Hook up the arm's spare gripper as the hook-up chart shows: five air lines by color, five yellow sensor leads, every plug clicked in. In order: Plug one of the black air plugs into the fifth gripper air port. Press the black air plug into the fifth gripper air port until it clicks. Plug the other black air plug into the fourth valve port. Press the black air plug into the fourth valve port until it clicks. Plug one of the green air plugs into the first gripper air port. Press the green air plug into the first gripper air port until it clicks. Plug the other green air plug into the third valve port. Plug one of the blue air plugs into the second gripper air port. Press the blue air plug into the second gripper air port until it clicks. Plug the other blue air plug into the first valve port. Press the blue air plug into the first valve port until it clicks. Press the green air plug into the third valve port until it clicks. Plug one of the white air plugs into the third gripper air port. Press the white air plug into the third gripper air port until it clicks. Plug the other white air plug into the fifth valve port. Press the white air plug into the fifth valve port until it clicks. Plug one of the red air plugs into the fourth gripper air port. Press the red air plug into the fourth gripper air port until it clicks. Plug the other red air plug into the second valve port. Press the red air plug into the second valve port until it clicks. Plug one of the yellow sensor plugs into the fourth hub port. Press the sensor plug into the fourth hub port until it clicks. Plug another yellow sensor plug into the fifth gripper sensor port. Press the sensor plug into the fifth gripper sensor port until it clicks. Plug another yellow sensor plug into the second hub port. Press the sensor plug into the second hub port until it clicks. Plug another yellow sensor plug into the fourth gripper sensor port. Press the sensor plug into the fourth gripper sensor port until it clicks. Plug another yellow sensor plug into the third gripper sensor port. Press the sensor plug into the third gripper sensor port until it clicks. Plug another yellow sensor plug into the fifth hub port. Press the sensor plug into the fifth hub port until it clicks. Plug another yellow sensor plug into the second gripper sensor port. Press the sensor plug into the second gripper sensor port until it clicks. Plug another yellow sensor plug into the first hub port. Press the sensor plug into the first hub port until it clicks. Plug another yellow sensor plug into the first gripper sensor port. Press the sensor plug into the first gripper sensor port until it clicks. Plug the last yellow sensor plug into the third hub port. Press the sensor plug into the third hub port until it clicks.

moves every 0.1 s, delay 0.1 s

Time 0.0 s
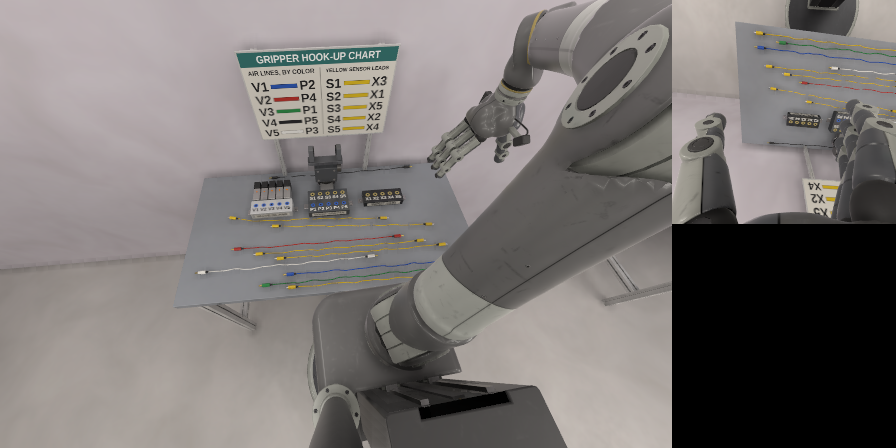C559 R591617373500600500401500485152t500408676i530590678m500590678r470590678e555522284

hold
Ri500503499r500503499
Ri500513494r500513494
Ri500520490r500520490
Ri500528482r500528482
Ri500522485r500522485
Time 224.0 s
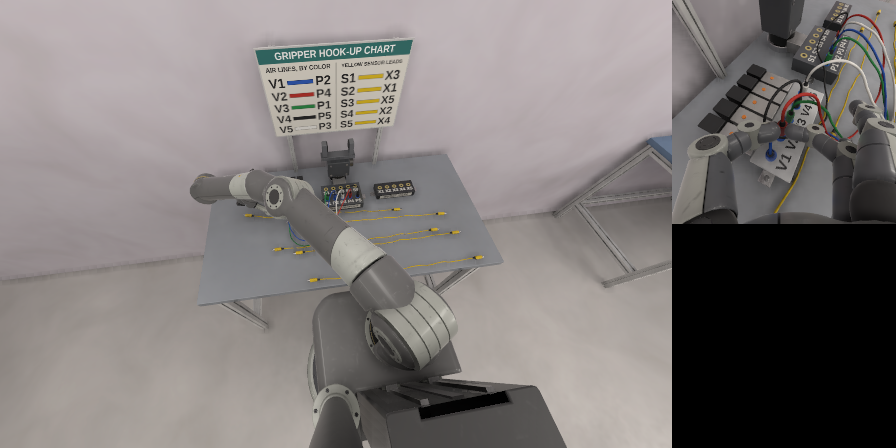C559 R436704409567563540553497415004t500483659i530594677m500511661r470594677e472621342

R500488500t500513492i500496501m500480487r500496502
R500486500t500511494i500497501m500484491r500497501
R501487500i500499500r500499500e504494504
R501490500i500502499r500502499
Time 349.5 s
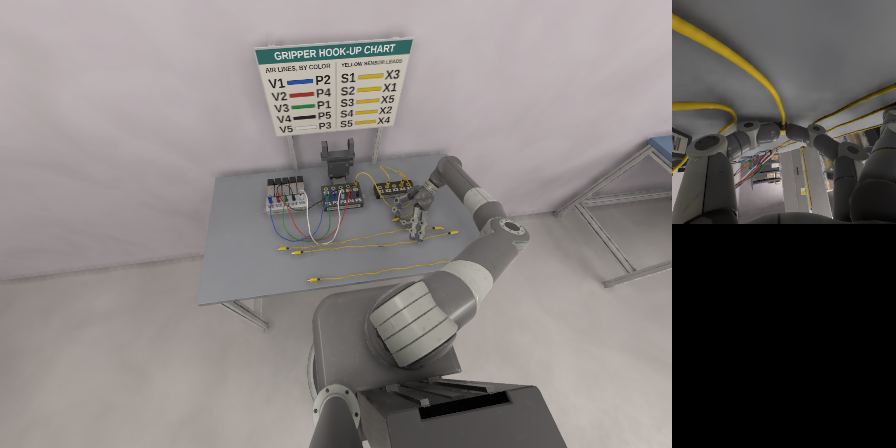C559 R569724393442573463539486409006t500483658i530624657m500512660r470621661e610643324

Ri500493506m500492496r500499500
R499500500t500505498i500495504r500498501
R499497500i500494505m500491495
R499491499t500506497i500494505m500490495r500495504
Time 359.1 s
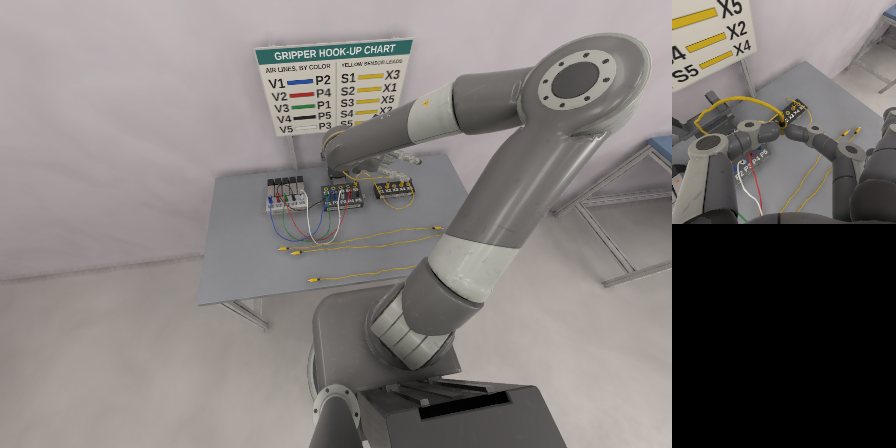C559 R538641403547564561580498441004t500483659i530625657m500511661r470625656e572542320

R523480481497502503500
R523483481496502503500
R524486481495502505500e529503466
R526487480495503506500e546518473
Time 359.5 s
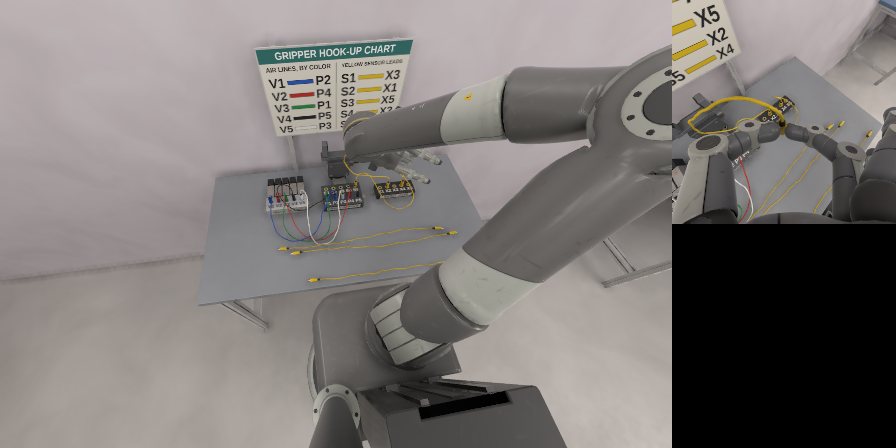C559 R548632394545569556579499439004t500483659i530625657m500511661r470625656e577533299

R529487480495503506500e546523472
R532487478494503506500e539521465
R534486474493504507500e534520458
R534489472493504508500e529520459
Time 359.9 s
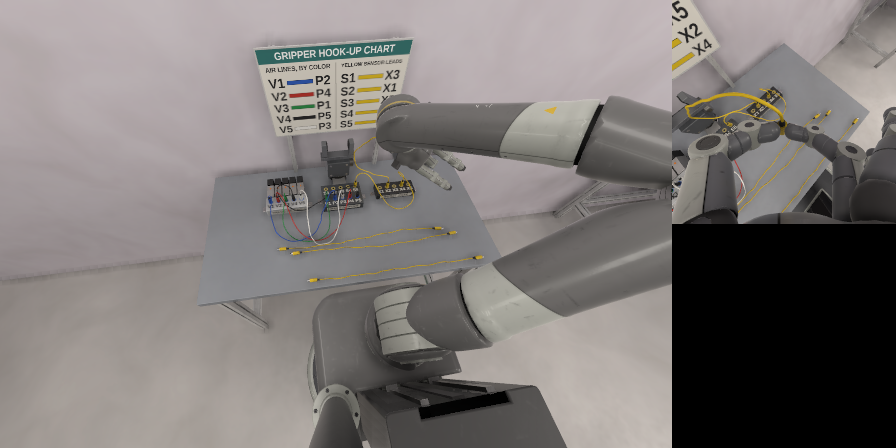C559 R561627384540578549577501436004t500483659i530625657m500511661r470625656e596542285

R532497474493504508500e524520465
R526510478492504508500e518519476
R519521481492504508500e515517485
R513532484493504507500e514516494
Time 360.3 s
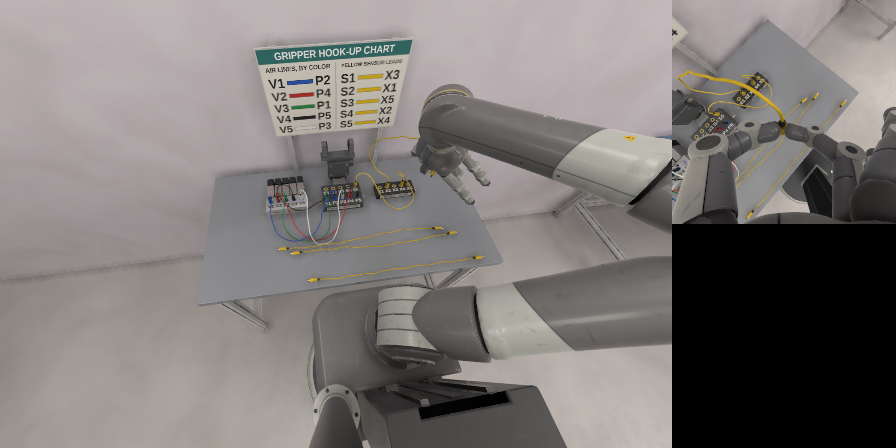C559 R573628373531587538573504431004t500483659i530625657m500511661r470625656e608551269

R509540486493504507500e513517501
R505543489493504507500e513518506
R502542493495503506500e512517510
R499540498496502504500e511516515
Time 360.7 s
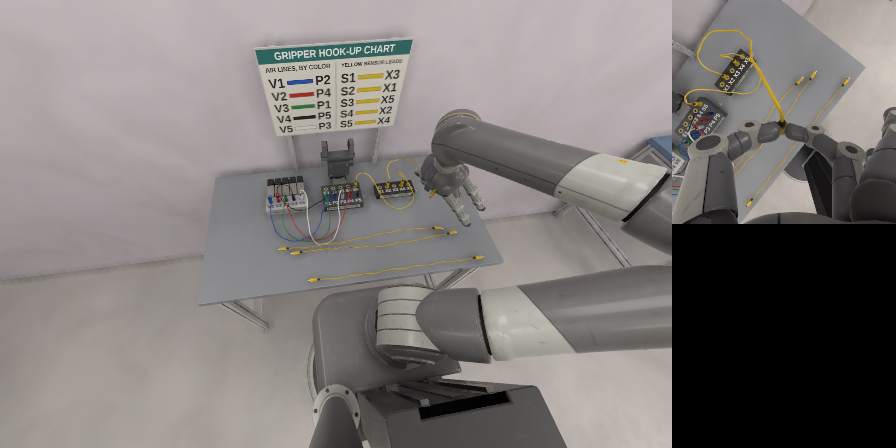C559 R577646367523593527568504427004t500483659i530625657m500511661r470625656e614559268

R496539502497501503500
R493537506e503507524
R490535509
R489534510
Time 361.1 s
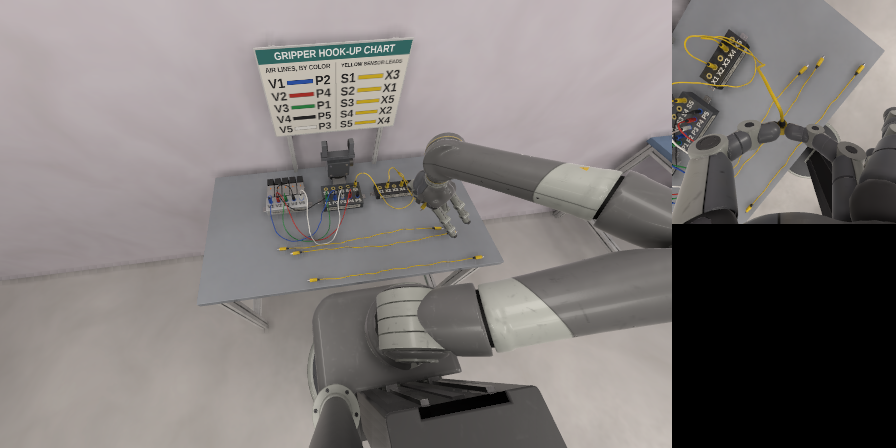C559 R575664369520595523567504426004t500483659i530625657m500511661r470625656e617565277

R489535511e504517531
R491532510e504519529
R492527509e503517524
R494519506e502513517
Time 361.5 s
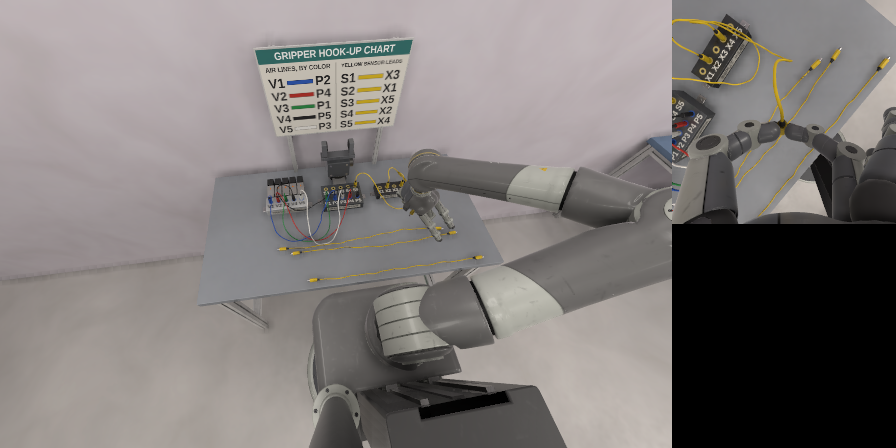C559 R570679373520595523567503426004t500483659i530625657m500511661r470625656e619571291

R496513504
R498507502
hold
hold
